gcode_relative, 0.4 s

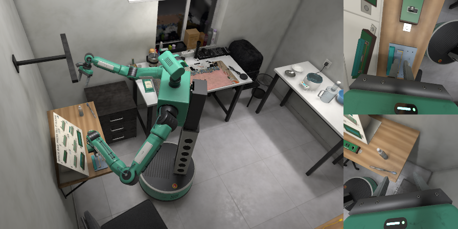R 797 -247 1013, 24 44 -87, 89 -46 1, 70. L 539 325 869, 0 0 -100, -88 -47 0, 15. Base. Camera 95 1255 2459, -3 -66 -75, -99 -8 11

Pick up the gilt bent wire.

T2 G91 G1 X-1.4 Y2.2 Z-16.4 A-0.1 B0.1 C-0.4 S15.2
